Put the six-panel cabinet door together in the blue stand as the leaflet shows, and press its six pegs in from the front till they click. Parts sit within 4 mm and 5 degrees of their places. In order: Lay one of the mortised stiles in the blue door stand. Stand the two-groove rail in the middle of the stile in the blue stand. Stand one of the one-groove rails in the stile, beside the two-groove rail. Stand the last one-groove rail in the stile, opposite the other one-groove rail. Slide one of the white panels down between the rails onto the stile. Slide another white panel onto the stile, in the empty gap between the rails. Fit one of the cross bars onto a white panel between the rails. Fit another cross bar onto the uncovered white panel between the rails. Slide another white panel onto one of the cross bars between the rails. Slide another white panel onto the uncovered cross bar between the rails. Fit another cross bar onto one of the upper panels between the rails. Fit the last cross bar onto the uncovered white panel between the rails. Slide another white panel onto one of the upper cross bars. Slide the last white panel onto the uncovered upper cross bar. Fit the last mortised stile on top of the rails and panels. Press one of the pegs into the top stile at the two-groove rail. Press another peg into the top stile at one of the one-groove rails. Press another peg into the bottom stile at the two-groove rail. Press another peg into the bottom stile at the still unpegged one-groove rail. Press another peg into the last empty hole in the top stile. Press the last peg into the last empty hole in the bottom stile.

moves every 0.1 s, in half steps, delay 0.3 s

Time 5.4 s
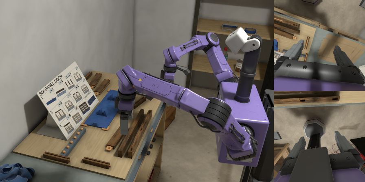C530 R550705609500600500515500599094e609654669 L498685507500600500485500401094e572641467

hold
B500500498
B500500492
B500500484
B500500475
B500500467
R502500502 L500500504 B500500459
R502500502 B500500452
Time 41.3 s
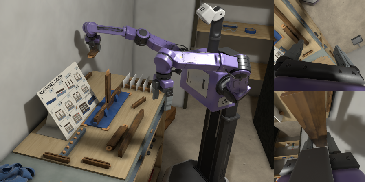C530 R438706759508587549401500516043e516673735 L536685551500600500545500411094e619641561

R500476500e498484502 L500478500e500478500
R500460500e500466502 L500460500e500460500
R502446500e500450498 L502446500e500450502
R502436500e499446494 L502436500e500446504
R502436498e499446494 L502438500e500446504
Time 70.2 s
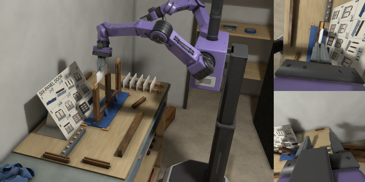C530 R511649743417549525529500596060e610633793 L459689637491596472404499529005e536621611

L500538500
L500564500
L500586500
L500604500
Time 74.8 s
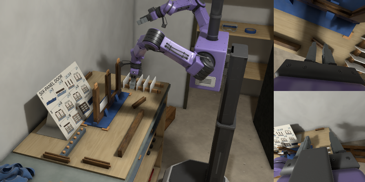C530 R511649743417549525529500596060e610633793 L504734679489599490521512597022e528632616

L566498605517600492500
L570494607519598494500
L575492612523598497500
L579492614524594499500
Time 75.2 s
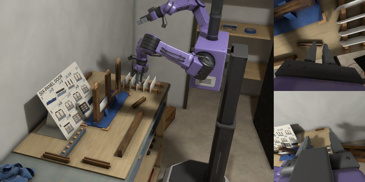C530 R511649743417549525529500596060e610632793 L515735697493600502575504566022e524640621

L583492615524590499500e496562552
L576506608524580501500e501564559
L565530597522564501500e505570559
L546552572516542502500e508562549
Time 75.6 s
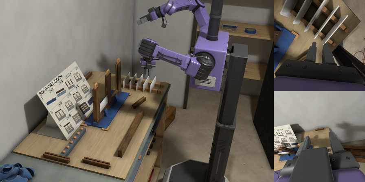C530 R511649743417549525529500596060e610633793 L528733718501599517599497511022e522649628

L527558542510522501500
L510546517
L502526504
L500510500502500498500
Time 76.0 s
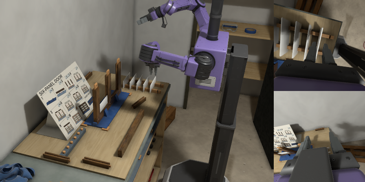C530 R511649743417549525529500596060e610632793 L539739734509596526596499473022e523661639

hold
hold
hold
L500518500
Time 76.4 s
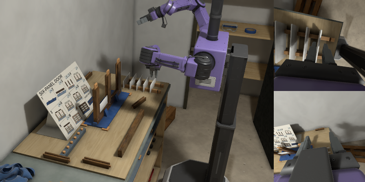C530 R511649743417549525529500596060e610633793 L540743735509596528596499471022e523665641

L500536500500500502500
L500544500
L500536500
hold
L500508498
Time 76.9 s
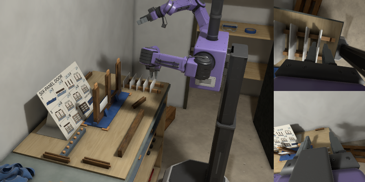C530 R511649743417549525529500596060e610633793 L540746735509596528596499471022e523666641

hold
L500500498500500500478
L500500500
hold
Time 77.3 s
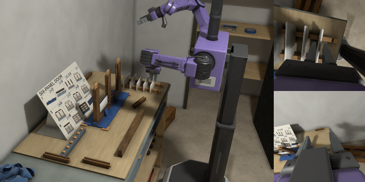C530 R511649743417549525529500596060e610633793 L540751735509596528596499471022e524668642

hold
L500496500
L500478500
L500458500
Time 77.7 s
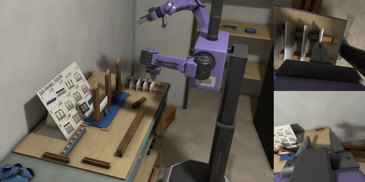C530 R511649743417549525529500596060e610633793 L540751735509596528596499471005e524668642

L500446500e497476492
L500450500
L500468500
L500484500
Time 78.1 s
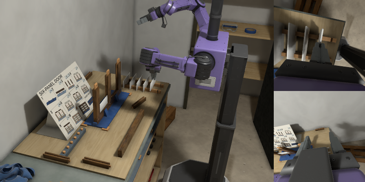C530 R511649743417549525529500596060e610633793 L540746735509596528596500471005e524666642

hold
hold
hold
L495474495498494498500
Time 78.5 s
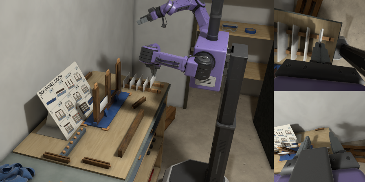C530 R511649743417549525529500596060e610632793 L540741735509596528596500471005e523663641

L487446490497484496500
L465416474491458493500
L447406457483434488500
L430406443478414485500e508420467
L425416440476404485500e514424469
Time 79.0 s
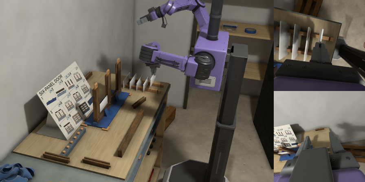C530 R511649743417549525529500596060e610632793 L539737734509596527597498475005e523661639

L425426440475400489500e519428476
L429432441475398491500e524428485
L430434443476398495500e527432489
L432436443478398497500
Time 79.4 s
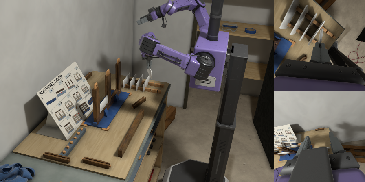C530 R511649743417549525529500596060e610633793 L528720726506598520597490523005e524647633

L432438445480398500500
L432440443479396504500
L432442443481396506500
L432442443483396510500
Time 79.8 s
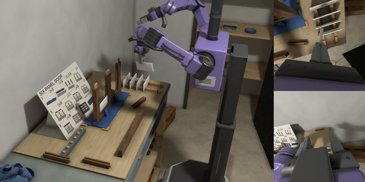C530 R511649743417549525529500596060e610632793 L515708715501600508563493577005e529634630

L432442443484398512500
L430440443484398514500e530472518
L429438441486400518500e528480521
L425438438487400521500e523486523
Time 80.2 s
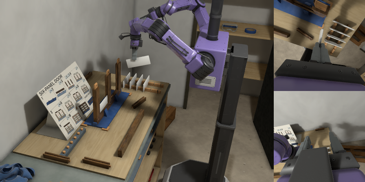C530 R511649743417549525529500596060e610632793 L503698705498600496503504600005e535625631

L419436434487400525500e521492525
L416438431489402525500
L416460431491414525500
L421488436493432521500
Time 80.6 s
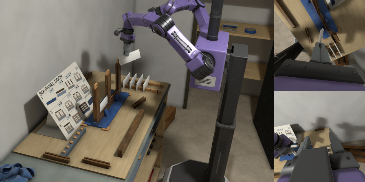C530 R511649743417549525529500596060e610633793 L490687694493599484442509581005e541620634

L445520455494458515500
L471538476497480508500
L491534493
hold
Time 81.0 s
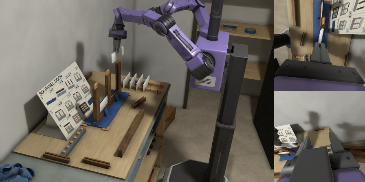C530 R511649743417549525529500596060e610633793 L475679682491596474407501538005e541621638

L502502500
hold
hold
L500504502
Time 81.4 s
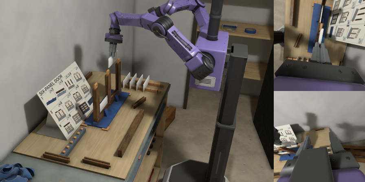C530 R511649743417549525529500596060e610633793 L471684679490595472404498529005e540623639

L500510502502498498500
L500520502
L500530502
L500538500
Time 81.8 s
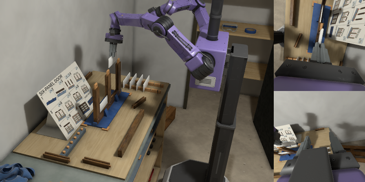C530 R511649743417549525529500596060e610633793 L472684679490596472404498529005e540623639

L500538500
L500530500
L500524500
L502528500
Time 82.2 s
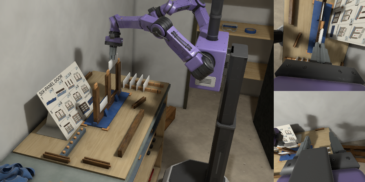C530 R511649743417549525529500596060e610633793 L471690679491596473404499529005e539625639

L502540498
L500564498
L500586500
L500602500
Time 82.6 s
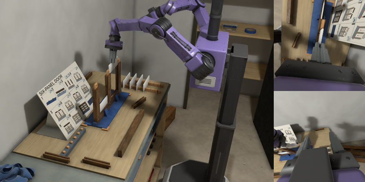C530 R511649743417549525529500596060e610633793 L472695679491596473404499529005e538626639

L500608500
L500610500
L500606500
L500598500e479546510
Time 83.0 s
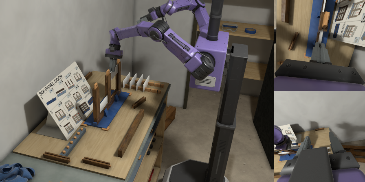C530 R511649743417549525529500596060e610633793 L472711679491596473404499528005e535630640

L500586500e481544508
L500566500
L500546500
L502532500
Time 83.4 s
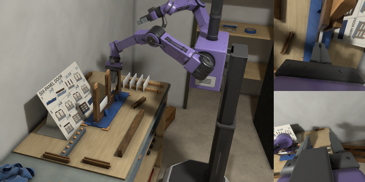C530 R511649743417549525529500596060e610633793 L471730679491596473404499529005e532638643

L502526500
L502518500
hold
L500502500
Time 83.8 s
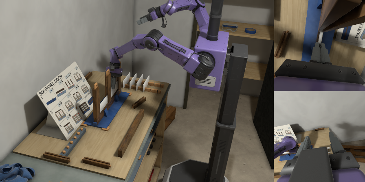C530 R511649743417549525529500596060e610632793 L471739679491596473404499528005e530644644

hold
hold
L500502500500500500511
hold
hold
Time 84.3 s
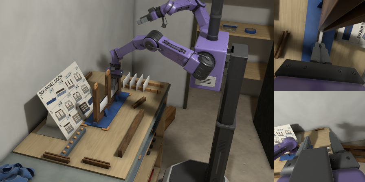C530 R511649743417549525529500596060e610632793 L472740679491596473404499529005e529645645

hold
hold
hold
L500486500
